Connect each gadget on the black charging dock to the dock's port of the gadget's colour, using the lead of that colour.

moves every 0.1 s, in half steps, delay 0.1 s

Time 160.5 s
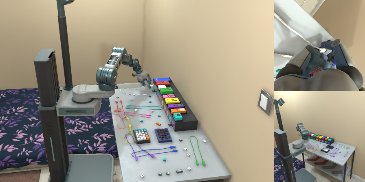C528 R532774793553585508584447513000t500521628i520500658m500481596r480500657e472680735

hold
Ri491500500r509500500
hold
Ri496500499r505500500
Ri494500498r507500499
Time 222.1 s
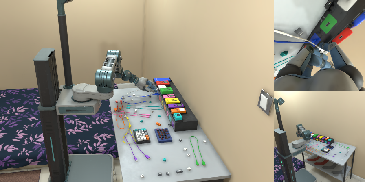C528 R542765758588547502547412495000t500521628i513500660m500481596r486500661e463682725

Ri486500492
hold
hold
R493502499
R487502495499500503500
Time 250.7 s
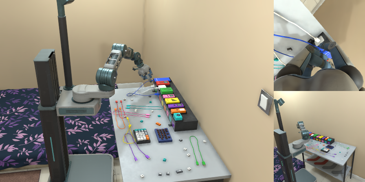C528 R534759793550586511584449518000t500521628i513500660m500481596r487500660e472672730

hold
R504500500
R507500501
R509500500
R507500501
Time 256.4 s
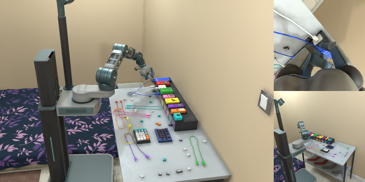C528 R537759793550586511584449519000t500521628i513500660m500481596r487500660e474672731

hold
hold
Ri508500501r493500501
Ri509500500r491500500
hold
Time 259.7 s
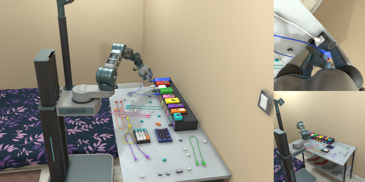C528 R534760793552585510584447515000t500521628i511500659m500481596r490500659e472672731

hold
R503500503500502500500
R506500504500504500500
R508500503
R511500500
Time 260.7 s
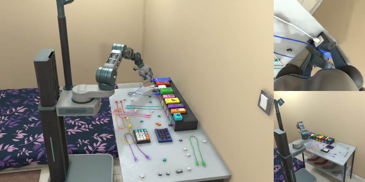C528 R535760794551585509584448514000t500521628i510500657m500481596r489500658e473673733

Rr506500499
Ri499500501r507500498
R506500499i498500500r507500497
R502502499
R502502499
hold
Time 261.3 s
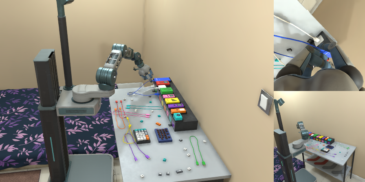C528 R535760793552585509584447514000t500521628i511500659m500481596r490500659e473673733

Ri497500498r500500498
Ri496500497r499500498
Ri508500500r491500500
hold
Ri508500500r492500500
Ri507500501r494500501
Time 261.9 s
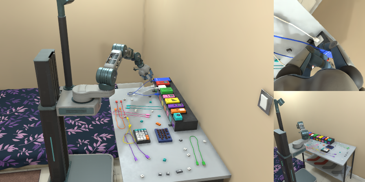C528 R536760793552585509584447514000t500521628i516500658m500481596r483500658e473673733

Ri503500500r498500500
hold
Ri500500499
Rr500500499
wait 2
R492478497
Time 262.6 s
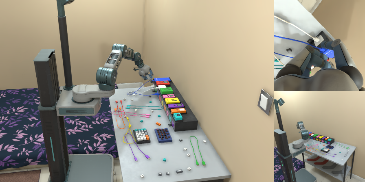C528 R535760793552585509584447514000t500521628i520500657m500481596r480500657e473673733

R484460490
R475460465498506501500e485474472
R471478441496514502500
R466494421495518502500
R464504411493520503500
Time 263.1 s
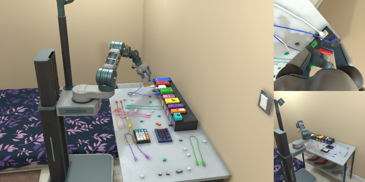C528 R529754782552586503585448508000t500521628i520500657m500481596r480500657e469666724

R466510406493520503500
R465512404493520503500
R465510404493522503500
R465510404493522503500
R465512404494522505500
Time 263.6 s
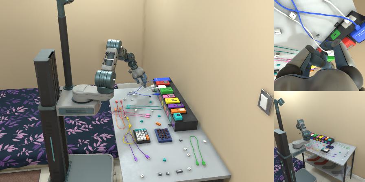C528 R519756756549586489587450495000t500521628i520500657m500481596r480500657e464659713

R465510404494520505500
R466510406494520505500
R466512406494520505500
R465512404495522504500e485490452
R465510404495522504500e486490454
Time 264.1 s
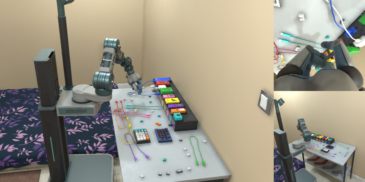C528 R510759730543587476586453481000t500521628i520500657m500481596r480500657e460654701

R465508404494520505500
R468510405494520507500
R468510405494520507500
R467510403496520506500
R466510406496522506500
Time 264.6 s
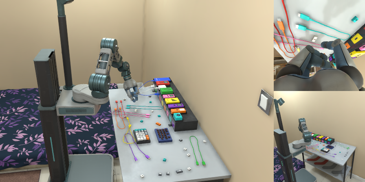C528 R501762704533588466583456467000t500521628i520500657m500481596r480500657e458649689

R466510406496522506500
R468510405494520507500
R467510403496520506500
R467512403496520506500
R468510405496520506500e496492458
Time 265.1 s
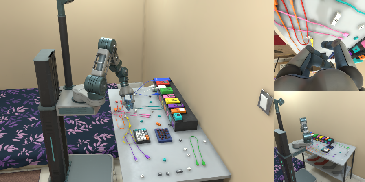C528 R492765678522588458578458453000t500521628i520500657m500481596r480500657e456646678

R468510409496520506500e494496459
R472508418498518505500
R478506436498514505500
R487504456498510505500
R495502478
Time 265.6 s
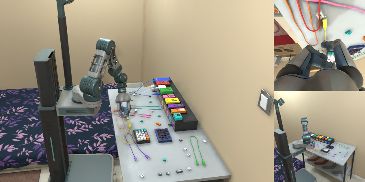C528 R485767659511588453572461443000t500521628i520500657m500481596r480500657e455645669

hold
hold
R500500500
hold
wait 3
R499520498
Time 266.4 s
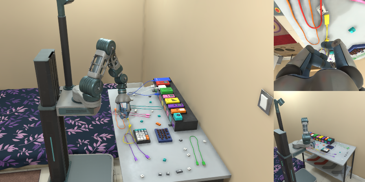C528 R484767658510588453572461443000t500521628i520500657m500481596r480500657e456645669

R501540497
R503546497
R504538498
R506526499
R512514501
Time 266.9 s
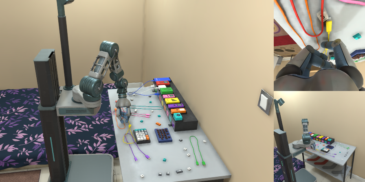C528 R485776657510588453572461443000t500521628i520500657m500481596r480500657e461652675

R521504502
R528500503
R532500503
R535500504
R535500504i502500501
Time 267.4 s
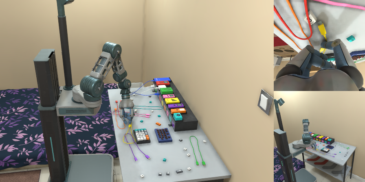C528 R492777658510588453572461443000t500521628i519500657m500481596r480500657e465653675

R535500504
R535498504
R530494504i503500502
R514476502i501500501
R500458500
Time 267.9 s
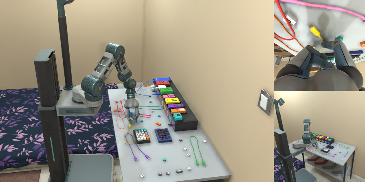C528 R500775659510588453572461443000t500521628i522500659m500481596r480500657e469653674

R493454499499500498500i499500499
R495462498
R497480499i499500499
hold
R500500500
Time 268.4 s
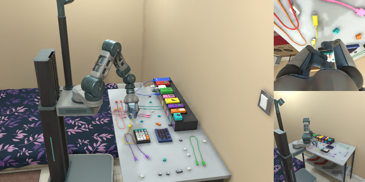C528 R499767659511588453572461443000t500521628i520500658m500481596r480500657e464648670

hold
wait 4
R505496478501502497500
R510494454502502495500e489496466
R516494429504502494500
R519494417503504492500
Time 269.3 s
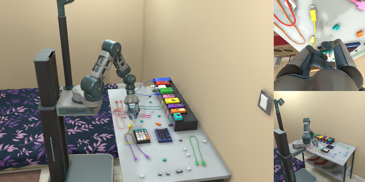C528 R500766652512588454571459442000t500521628i520500657m500481596r480500657e463647664

R522496409502504490500
R523500404504504489500
R524500402503502488500
R524500403501502488500
R523500406502504490500
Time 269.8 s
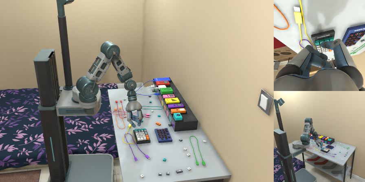C528 R507766627519588456565455438000t500521628i520500657m500481596r480500657e464646650

R523500404504504489500
R523500404503504488500
R523498404501504488500
R523500406501502488500e493512440
R523500404501502488500e490516439
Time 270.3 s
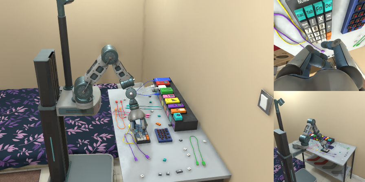C528 R513766602525587457558451435000t500521628i520500657m500481596r480500657e463647633

R523500404502504490500e488516440
R523500406502504490500e493516442
R521504411502502490500
R521506420
R516508438
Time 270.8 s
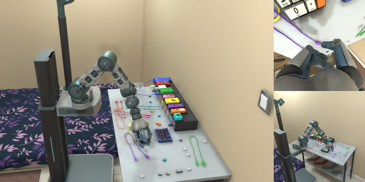C528 R519767577531585458552448432000t500521628i520500657m500481596r480500657e462652618

R512508459
R504504480
hold
hold
R501502502
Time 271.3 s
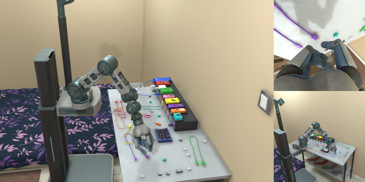C528 R521768570532585458552448433000t500521628i520500657m500481596r480500657e463654615

hold
hold
hold
hold
R499512512499506498500
R498524521499510498500
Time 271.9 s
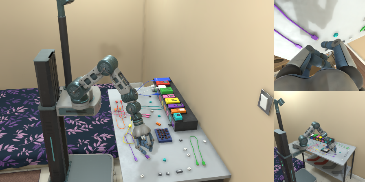C528 R521768570532585458551447432000t500521628i520500657m500481596r480500657e463654615

R499526518
R500522509
R499522503500502500500
R501520502
R502520499
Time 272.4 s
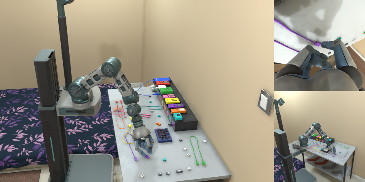C528 R521776573530585457548447430000t500521628i520500657m500481596r480500657e469658617

R500516500
R498510501
hold
hold
Ri492500500r508500500
Ri481500490r519500490
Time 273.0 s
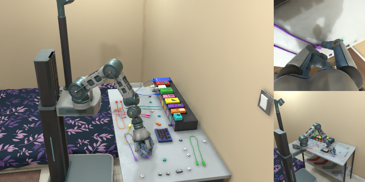C528 R521778573530585456548447430000t500521628i520500657m500481596r480500657e470660616

hold
Ri482500489r518500489
Ri483500488r517500488
hold
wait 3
R500482500
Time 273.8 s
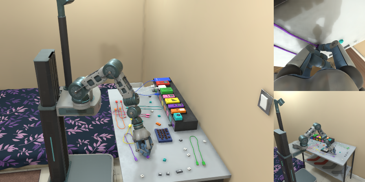C528 R521778573530585456548447430000t500521628i509500653m500481596r491500653e470660616

R499462503
R494446511500496500500
R491440519500494500500
R489434525500494500500
R489432529500494500500
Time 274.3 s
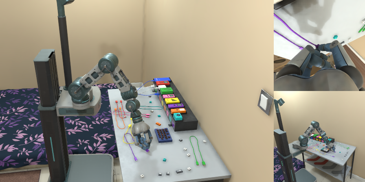C528 R519764577532585458550447432000t500521628i509500653m500481596r491500653e461650620

R487434530500494500500
R486434533498492501500
R488436536497488499500
R488436541496482495500
R487438543492476493500
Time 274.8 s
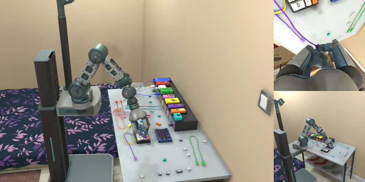C528 R516746586538583459556444439000t500521628i509500653m500481596r491500653e446639626

R488440547490474492500
R489442549491472489500
R490442551491470489500
R489446553492470488500
R493452558493468490500
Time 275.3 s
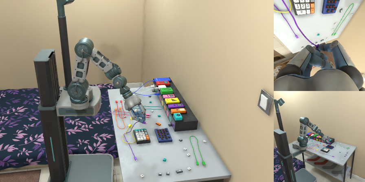C528 R513730599556575465563434460000t500521628i509500653m500481596r491500653e425633630

R497458561498462495500
R499464560501456502500
R501472561501450508500
R505478566504446514500
R508484567503444516500
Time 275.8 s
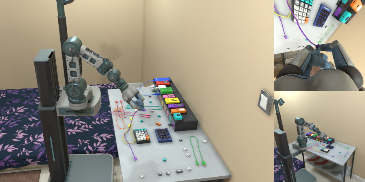C528 R513722617564576490576436489000t500521628i509500653m500481596r491500653e412632630

R511488568501444517500
R510494570499444518500
R510496570498444516500
R508500567498446514500
R507502565497450512500
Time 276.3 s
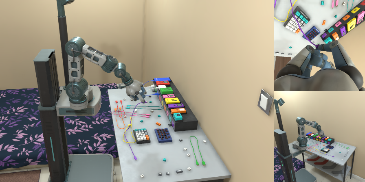C528 R515720636549585518580447530000t500521628i509500653m500481596r491500653e419632629

R505506564495450513500
R505508564494452511500
R505510564493452510500
R504510562492454510500e549510502
R502508554493460508500
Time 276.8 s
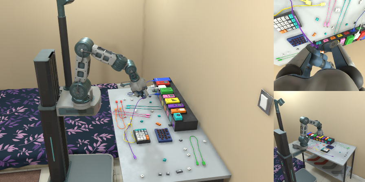C528 R516722653529591530563458566000t500521628i509500653m500481596r491500653e432634629

R498506540495470504500
R502504523498484501500
R501502508
R498500501500500500500
hold
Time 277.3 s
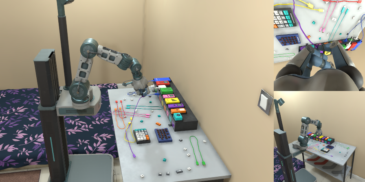C528 R516723659523592531553461575000t500521628i509500653m500481596r491500653e436635630

hold
hold
hold
hold
hold
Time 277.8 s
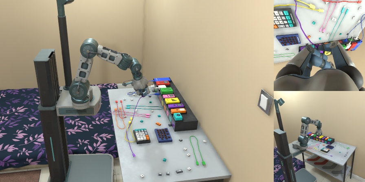C528 R516723659523592531554461575000t500521628i509500653m500481596r491500653e436635630

hold
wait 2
R498498514498494501500
R495498528497490503500
R495498537495488504500
R494498536495488502500
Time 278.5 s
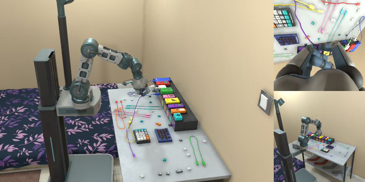C528 R515723663520593531551463578000t500521628i509500653m500481596r491500653e438634632

R494498536496488502500
R491498535496488502500
R492498536495488502500
R492498536495488502500
R494498536496488502500
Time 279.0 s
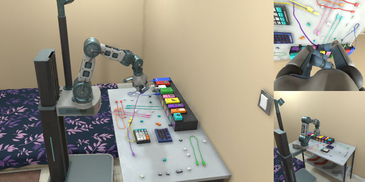C528 R513722672515595529542467585000t500521628i509500653m500481596r491500653e440634635

R496498535496488502500
R495498533496488502500
R494498531496490502500
R495500518498494501500
hold
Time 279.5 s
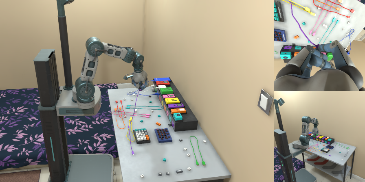C528 R511722681511596527534471590000t500521628i509500653m500481596r491500653e443634637

R500500500
hold
R501498497
R497488488510500498500
R494478476519500494500
R491474471523500492500
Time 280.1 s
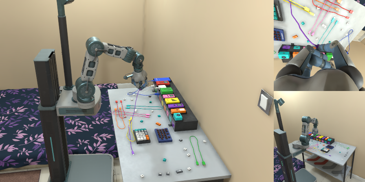C528 R511721680512594531533466588000t500521628i509500653m500481596r491500653e440634635

R492472473523500492500
R492474473523500492500
R491474471523500492500
R492472473523500492500
R494472476523498492500
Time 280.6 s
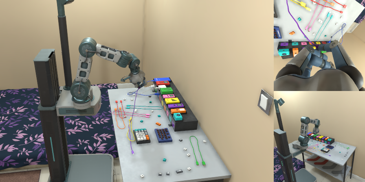C528 R509713673519585550530447579000t500521628i509500653m500481596r491500653e433634629

R495472478521498493500
R494470476519500494500
R495470480515500495500
R496468482512500497500
R496468482512500497500
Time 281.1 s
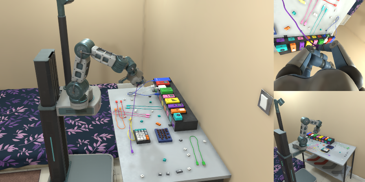C528 R508705667524574563526433569000t500521628i509500653m500481596r491500653e430634625

R494468483512500497500
R495468485511500495500
R498468486509498496500
R498470486510498498500
R499474487508500499500
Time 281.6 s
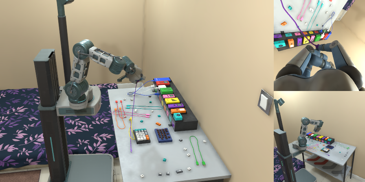C528 R507696663526567570523426563000t500521628i509500653m500481596r491500653e430634623

R499484494505500498500
hold
hold
R500500500
hold
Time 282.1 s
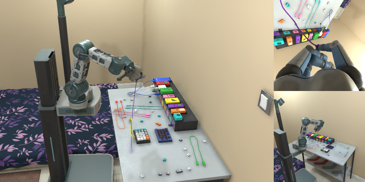C528 R506693662527564572522423560000t500521628i509500653m500481596r491500653e430634622

hold
hold
R503488501502504499500
R505474502505508498500
R506468504507512497500
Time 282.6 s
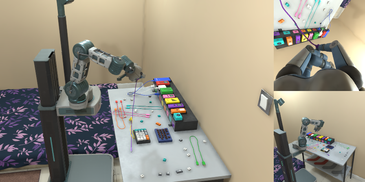C528 R507691662529563572523423559000t500521628i509500653m500481596r491500653e429634623

R506468504508512499500
R506468504507510497500
R505468502505510498500
R505468502505510498500
R506468504507512497500
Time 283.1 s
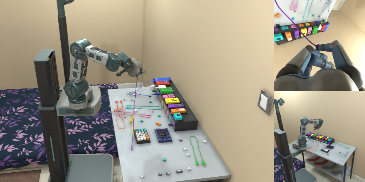C528 R509682663538558572527419552000t500521628i509500653m500481596r491500653e424633624

R506468504507512497500
R505468502506510495500
R505468502506510495500
R506468504506510495500
R506468504506510495500
